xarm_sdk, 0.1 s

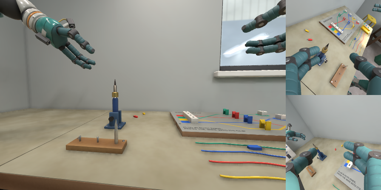R 493 -229 246, 64 76 -15, 67 -64 -37, 53, tips 0 -42 146, 12 29 147, -12 29 147. L 518 226 222, 28 -77 -57, -78 -53 34, 60, tips 0 42 146, 12 -35 147, -12 -35 147. Base. Camera 188 11 122, 99 12 -6, 12 -99 0
right.set_servo_cartesian([493.0, -228.9, 245.9, -112.1, -66.6, -19.8])
right.set_gripper_position(358)
right.move_thumb(0.0, -41.7, 145.6)
right.move_index(11.5, 28.6, 146.6)
right.move_middle(-11.5, 28.6, 146.6)
left.set_servo_cartesian([518.2, 226.1, 222.3, 149.1, -48.6, -31.5])
left.set_gripper_position(404)
left.move_thumb(0.0, 42.0, 146.1)
left.move_index(11.5, -35.1, 147.0)
left.move_middle(-11.5, -35.1, 147.0)
base.move(0.0, 0.0, 0.0)

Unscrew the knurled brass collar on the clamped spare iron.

right.set_servo_cartesian([502.9, -191.8, 242.4, -115.3, -63.4, -11.9])
right.set_gripper_position(245)
right.move_thumb(0.0, -29.7, 145.6)
right.move_index(11.5, 23.6, 146.6)
right.move_middle(-11.5, 23.6, 146.6)
left.set_servo_cartesian([523.4, 215.4, 221.3, 151.5, -41.0, -30.1])
left.set_gripper_position(356)
left.move_thumb(0.0, 39.9, 145.1)
left.move_index(11.5, -31.1, 146.0)
left.move_middle(-11.5, -31.1, 146.0)
base.move(0.1, -0.2, 0.0)
